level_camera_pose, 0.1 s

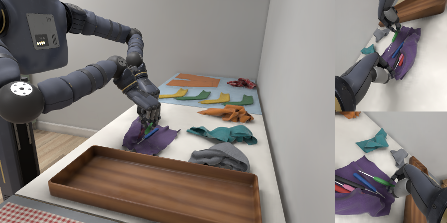R -51 334 768, 2 100 -1, 96 -2 -29, 0, tips 14 36 124, 16 58 124, 7 45 63, -10 43 56, -22 42 51. L -76 349 954, 3 100 -3, -62 4 78, 0, tips 10 -42 124, 17 -49 125, 7 -45 63, -10 -43 56, -22 -42 51. Base. Camera 401, 1 34 94, 100 -4 0
R487583442502600499596498471000t500500500i500500500m500500500r500500500l500500500 L481587488503600497438504578000t500500500i500500500m500500500r500500500l500500500 B500500500

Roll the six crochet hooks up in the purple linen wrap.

R492585443502600499596498472000t503511496i502489496 Lt506485495i503516493r499501500l500500501
